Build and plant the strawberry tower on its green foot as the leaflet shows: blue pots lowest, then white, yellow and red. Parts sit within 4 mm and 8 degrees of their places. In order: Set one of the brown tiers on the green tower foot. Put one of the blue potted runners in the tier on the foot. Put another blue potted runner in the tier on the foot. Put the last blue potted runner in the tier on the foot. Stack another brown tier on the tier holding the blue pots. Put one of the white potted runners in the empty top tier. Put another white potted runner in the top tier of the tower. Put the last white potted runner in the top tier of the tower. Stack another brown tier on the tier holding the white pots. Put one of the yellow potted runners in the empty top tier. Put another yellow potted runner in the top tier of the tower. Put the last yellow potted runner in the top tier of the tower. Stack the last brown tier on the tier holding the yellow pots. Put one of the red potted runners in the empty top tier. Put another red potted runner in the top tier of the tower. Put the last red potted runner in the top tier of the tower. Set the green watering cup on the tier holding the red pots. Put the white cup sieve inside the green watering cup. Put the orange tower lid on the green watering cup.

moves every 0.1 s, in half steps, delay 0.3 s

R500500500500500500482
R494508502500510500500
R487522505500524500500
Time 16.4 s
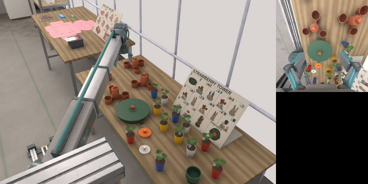C537 R474694573500600500586500551096e469642549

R477536507500538500500
R473542508500544500500
R471544509500548500500
R469544509500548500500
R469544509500548500500
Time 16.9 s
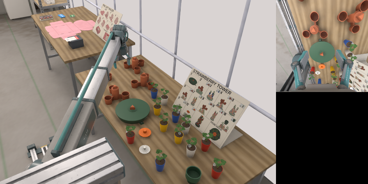C537 R471698573500600500593500537078e467646549

R469546509500548500500
R471544509500548500500
R473544508500548500500
R473546508500548500500
R475548507500548500500
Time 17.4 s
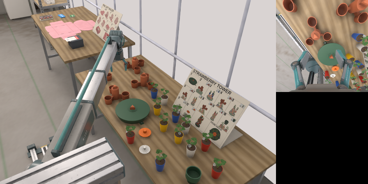C537 R465707575500600500600500504078e461654551

R477550507500550500500
R481548507500550500500
R483550506500548500500
R485552506500548500500
R486552503500548500500
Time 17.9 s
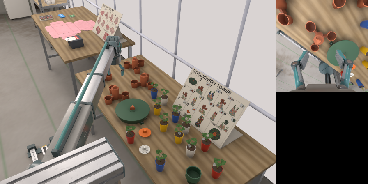C537 R461716577500600500596500471078e457662552

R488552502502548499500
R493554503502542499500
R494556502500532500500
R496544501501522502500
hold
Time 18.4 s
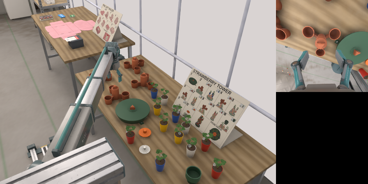C537 R458727578500600500581500442078e455671553

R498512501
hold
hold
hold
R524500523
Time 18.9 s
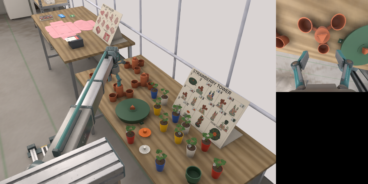C537 R458733578500600500575500434078e455676553

R545500545
R558500557
R555502554
R537500535
hold
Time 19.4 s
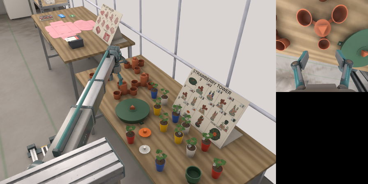C537 R463733583500600500575500434078e459676558

hold
hold
hold
R517516517499500498500
R531530531
R532534533
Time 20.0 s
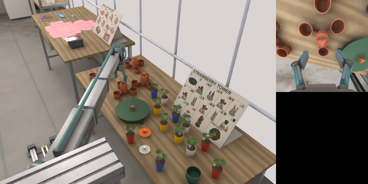C537 R467733587500600500575500434078e463676563

R520534520
R507544508
R503562501
R500566500
R500556500500500500465
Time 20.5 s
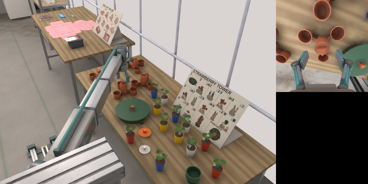C537 R471738592500600500575500434078e467681567

R500538500
R500522500
R500510500
hold
R500502500
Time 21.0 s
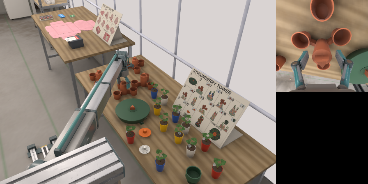C537 R471749592500600500575500434074e467691567

hold
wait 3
R500478496500494500500
R504454488500488500500
R512426463500478500500
R520414435500468500500
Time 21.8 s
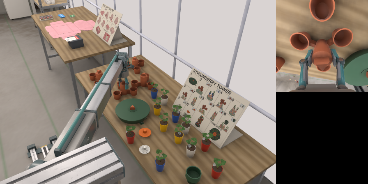C537 R472749592500600500575500434051e467691567

R530420403500460500500
R534432382500456500500
R538446368500454500500
R542460362500454500500
R543468360500454500500
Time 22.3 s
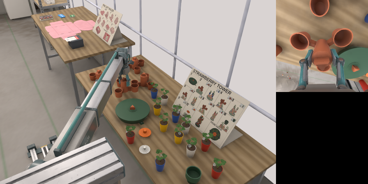C537 R475736581500600500586500449051e470678554

R542474358500454500500
R542484362500456500500
R538494370498458501500
R531512396497468499500
R523526425497478499500
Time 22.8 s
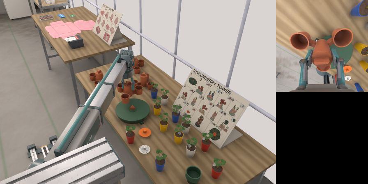C537 R483728554500600501598500479051e477672527

R513526456499488498500
hold
hold
hold
hold
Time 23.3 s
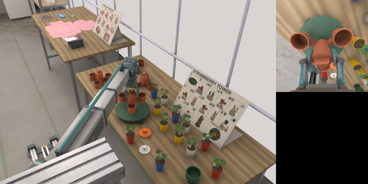C537 R488731537500600500600500497051e480675513

R500500500
R500504500
R500508500
R499512498
R499514498
R499514498
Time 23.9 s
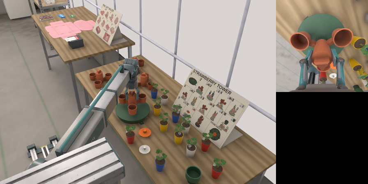C537 R489732536501600500600499498051e480676512

R500512500
R500512500
R500512500
R500514500
R500514500
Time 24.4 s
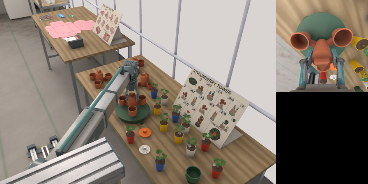C537 R489735536501600500600499498051e480678512

R500514500
R500512500
R500512500
R500510500
hold
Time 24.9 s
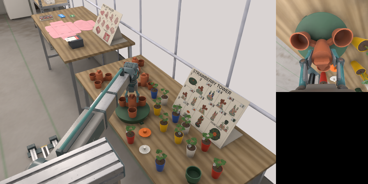C537 R488738536500600500600500498051e480681512

hold
R500502500500500500527
hold
hold
hold
hold
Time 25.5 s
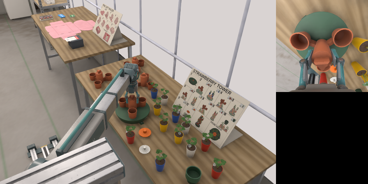C537 R489739536500600500600500498051e480682512

hold
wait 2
R500492500
R500458500
R503424507500498500500
R515412533500486500500
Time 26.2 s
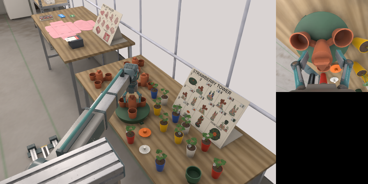C537 R488739536500600500600500498078e480682512

R527424565500474500500
R541454598500462500500
R554480619500456500500
R566498625500452500500
R580506621500450500500
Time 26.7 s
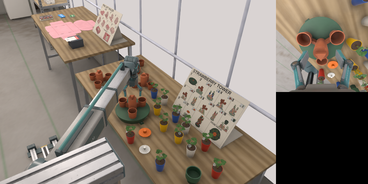C537 R491727542500600500600500506078e484670520

R597508609500450500500
R610508597500450500500
R615510583500452500500
R612514571500456500500
R593522554500466500500
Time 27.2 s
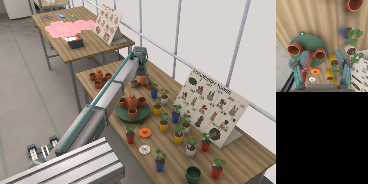C537 R506726565500600500593500538078e499670544

R568528538500476500500
R540524521
R519514510
hold
hold
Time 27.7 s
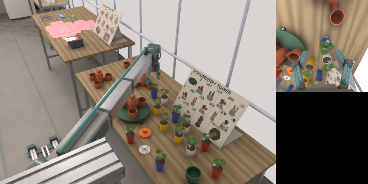C537 R525730577500600500580501560078e515674555

hold
R497530499
R497560499
R497584499
R498588501
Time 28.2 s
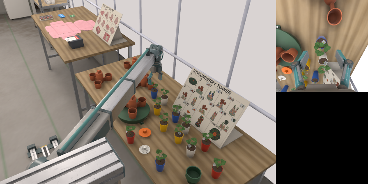C537 R526731578500600500579500561078e516675555

R500576500
R500558500502500499467
R500538500
R500524500
hold
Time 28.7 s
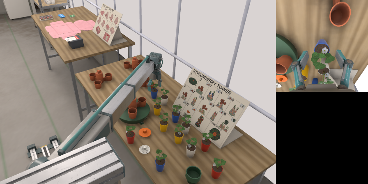C537 R526747578500600500579500561078e516689555

hold
hold
hold
hold
hold
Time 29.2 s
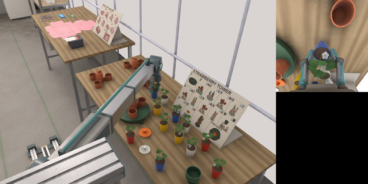C537 R526749578500600500579500561049e515691555

R493482498
R479464495
R450446487
R421442479
R398444473
R387446466
R382444459
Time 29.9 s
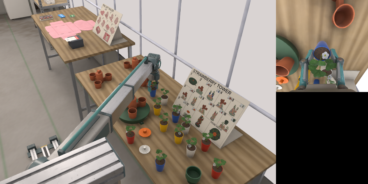C537 R520743577500600501579499561049e510685553

R383446450
R386448441
R393448432
R399446421
R407450411
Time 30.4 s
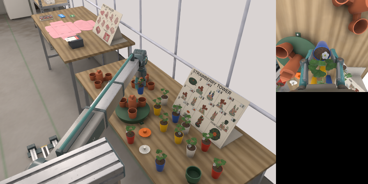C537 R497732568501600501579499561049e489676544

R414458409
R422470412
R438494427
R454514447
R475518469
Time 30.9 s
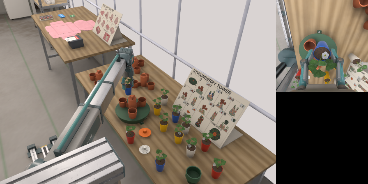C537 R478723551501600501579499561049e472668527

R489514487
hold
hold
R500500500
hold
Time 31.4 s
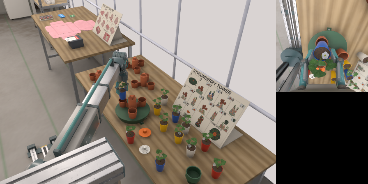C537 R473725545500600500579499561049e467670520

R499512498
R501536497
R501556497
R502564499
R500556500
R500544500
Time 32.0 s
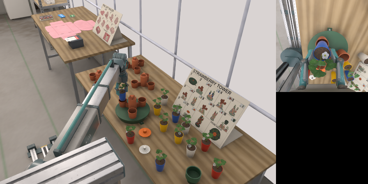C537 R473729544500600500579500561049e467673520

R500530500500500500529
R500518500
hold
hold
hold
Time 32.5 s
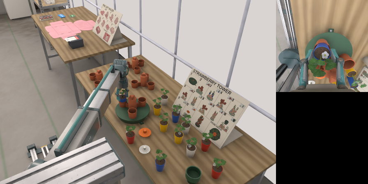C537 R473738544500600500579500561058e467681520

hold
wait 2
R500462500
R502424499
R509388496500506500500
R524382491500514500500
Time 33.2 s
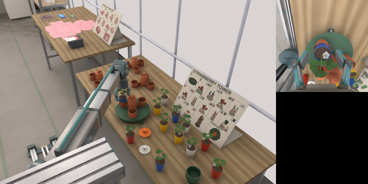C537 R473738544500600500579500561078e467681520

R561408479500528500500
R596446466500538500500
R623484458500546500500
R634508453498550501500
R637520455500550500500
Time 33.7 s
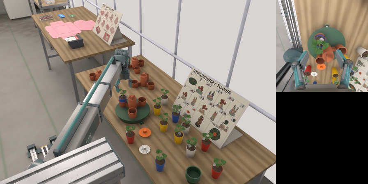C537 R480718542500600500586499551078e473664518

R637524455500550500500
R637526455500550500500
R636526453500550500500
R636526453500550500500
R636526453500550500500
